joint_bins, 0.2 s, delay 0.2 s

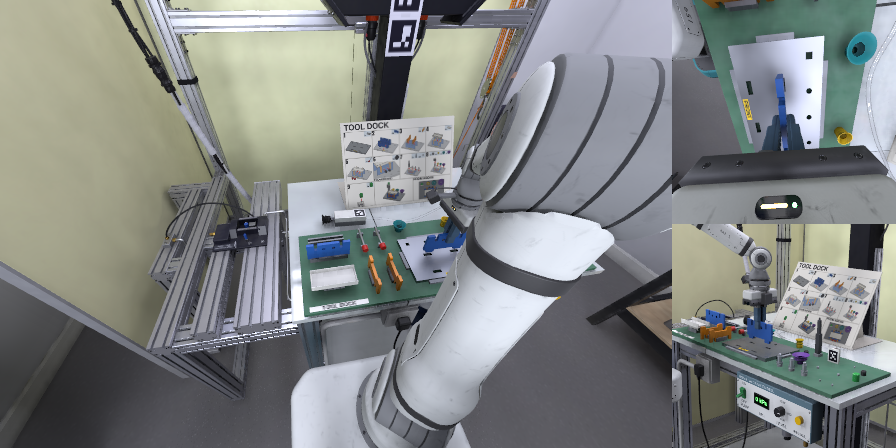R joints 36 5 119 0 56 -126, 381 -240 94, 0 -1 -100, 100 0 0, 8. Torso joints 387. Camera 5 136 562, 71 -12 -69, -16 -99 0

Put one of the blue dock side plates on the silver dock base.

128 128 128 128 128 128 1 128
